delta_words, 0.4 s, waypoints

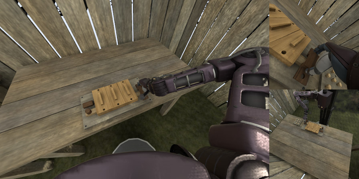R 45 456 323, -5 99 12, -42 -13 90, 54, tips 12 6 105, 20 73 105, 5 72 105, -9 36 47, -18 35 42. Base. Camera 538, 0 82 58, 100 0 0

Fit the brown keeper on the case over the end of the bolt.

R right 1 down 1 tipaway 0 close 15t501511499i500496500m500493499r500500500l500500500 B500500500
